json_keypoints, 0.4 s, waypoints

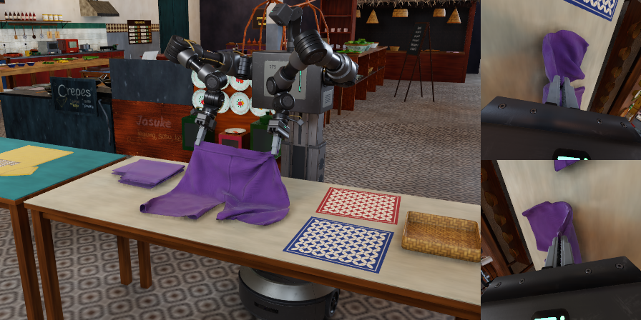R 507 -222 206, 50 -7 -87, -86 -16 -48, 4. L 466 126 206, 48 9 -87, 87 -3 48, 6. Base. Camera 1982 888 689, -82 -50 -29, -52 85 0
{"right": {"points": [447.9, -213.9, 309.4, 517.6, -219.9, 211.2, 497.4, -223.7, 199.9]}, "left": {"points": [408.1, 115.4, 310.6, 477.6, 125.4, 212.4, 454.9, 126.2, 199.9]}, "base": [0.0, 0.0, 0.000]}

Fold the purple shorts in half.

{"right": {"points": [409.2, -217.2, 269.5, 473.1, -224.8, 167.4, 450.4, -228.9, 156.7]}, "left": {"points": [371.5, 110.6, 271.7, 434.1, 120.5, 168.9, 409.4, 121.2, 157.5]}, "base": [0.2, 0.0, 0.000]}
